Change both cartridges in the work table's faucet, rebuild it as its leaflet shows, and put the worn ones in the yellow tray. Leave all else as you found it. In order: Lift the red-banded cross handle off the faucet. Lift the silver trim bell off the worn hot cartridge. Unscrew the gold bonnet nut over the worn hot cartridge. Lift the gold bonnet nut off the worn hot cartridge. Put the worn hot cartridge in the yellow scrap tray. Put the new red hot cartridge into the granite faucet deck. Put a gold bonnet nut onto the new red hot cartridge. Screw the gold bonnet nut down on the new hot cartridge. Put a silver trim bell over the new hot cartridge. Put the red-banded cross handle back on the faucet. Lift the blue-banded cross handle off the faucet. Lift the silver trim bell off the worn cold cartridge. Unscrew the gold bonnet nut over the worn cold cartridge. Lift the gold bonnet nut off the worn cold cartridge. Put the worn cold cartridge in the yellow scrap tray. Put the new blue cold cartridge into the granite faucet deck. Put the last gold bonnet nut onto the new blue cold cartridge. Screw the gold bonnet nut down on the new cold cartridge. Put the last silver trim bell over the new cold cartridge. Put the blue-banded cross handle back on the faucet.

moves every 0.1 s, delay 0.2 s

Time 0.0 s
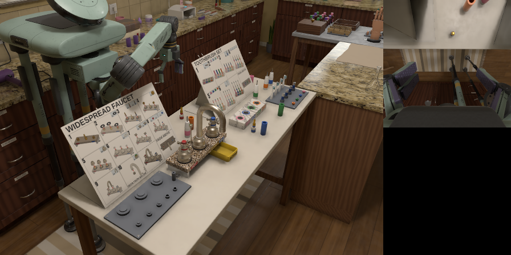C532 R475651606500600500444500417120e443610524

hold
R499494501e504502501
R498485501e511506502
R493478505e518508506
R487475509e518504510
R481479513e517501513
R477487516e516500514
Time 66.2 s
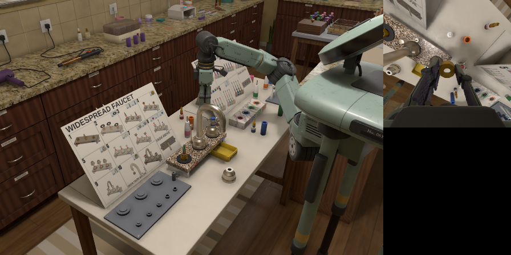C532 R519653551499600500503500600034e599631571

R546523504499504499500e553508497
R537536503499505499500e543521500
R528546503500505499500e540514495
R519552502500504499500e533511494
R512553500500503500500e522519499
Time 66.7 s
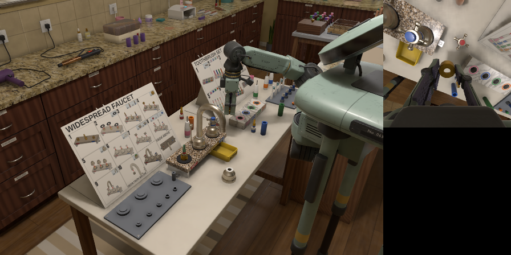C532 R541666554499600500512500599034e623635570

R505546500499502500500e512522503
R501536500e506517503
R500524499500501501500
R500515500
R500507500
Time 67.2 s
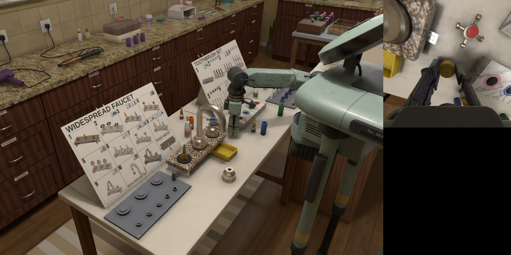C532 R546691554500600499516500599034e633644569

hold
hold
R500500500500500499514
hold
hold
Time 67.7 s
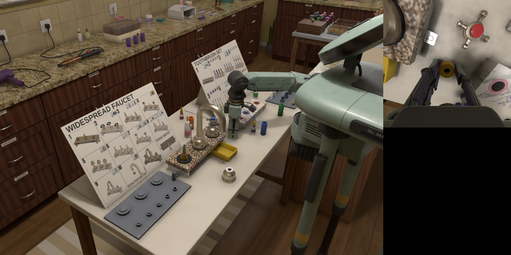C532 R546694554500600500517500599034e634646570

hold
hold
hold
R500499500
R500491500
R500480500
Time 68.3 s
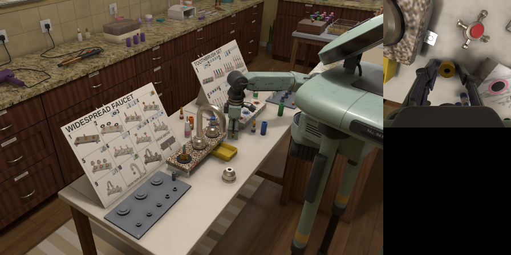C532 R546693554500600500517500599048e634646570

R499468500
R498458500
R493449500
R488443499e481468495
R479446497e473467495
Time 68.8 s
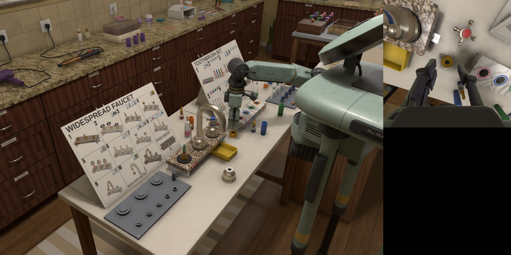C532 R545677554500600500517500599048e632640569

R470453496e465469496
R459463496
R452476495
R447488493
R443495490e441500499
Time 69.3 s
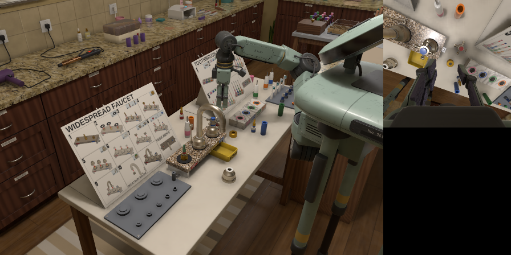C532 R526651552501600499517500599048e609622566

R444500482501500501500e441505497
R449502473
R458501462
R468501452
R480501445
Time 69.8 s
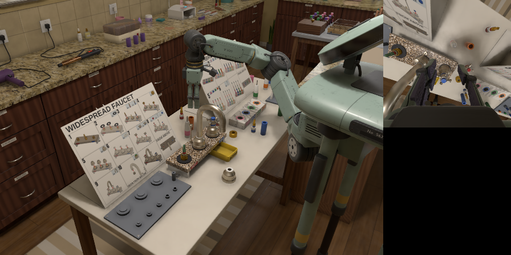C532 R499650540501600500517500599048e580620563

R490501440e471500488
R496505438e472504490
R498510441
R499516450
R500521462
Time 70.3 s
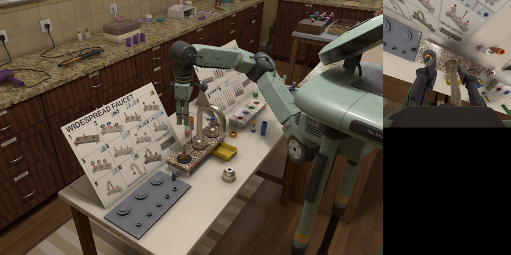C532 R493652508500600501517499599048e564619555

R500528477
R500533489
R500533496
R500531499
R500525501
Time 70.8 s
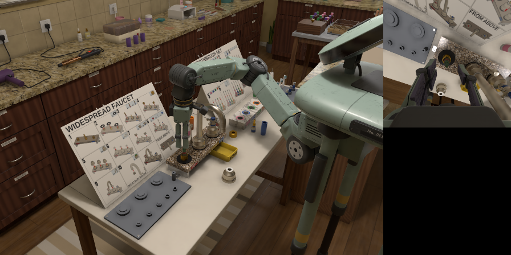C532 R493665496500600501517499599048e559622554

R500516501
R500508500
hold
R500500500
hold
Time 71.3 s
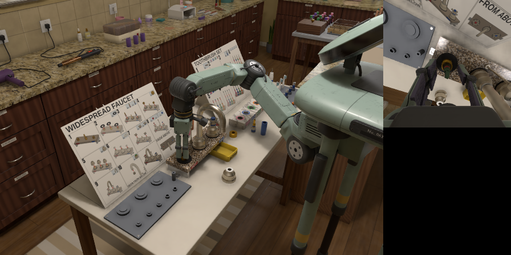C532 R493675496500600500517500599048e559627557

R500500500500500500460
R500500500500500500460
R500500500500500500460
R500500500500500500460
R500500500500500500463
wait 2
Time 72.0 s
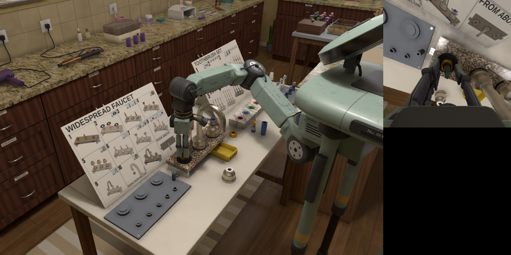C532 R493675496500600500517500599024e559627557

hold
hold
hold
R500499500
R500490500
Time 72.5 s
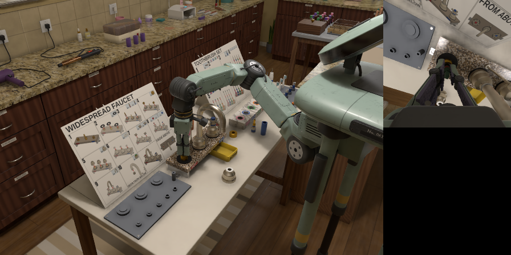C532 R493675496500600500517500599011e559627557

R500480500e502489495
R500469501e503484493
R500459504e504483492
R500455511500501500500e506484493
R501456521e509485496
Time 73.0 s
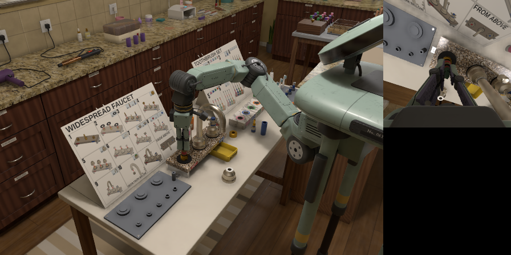C532 R492667497500600500517500599010e559623555

R501465532e512491501
R501475542500501499500e515497506
R503487551500502499500
R505494556501502500500
R512499548
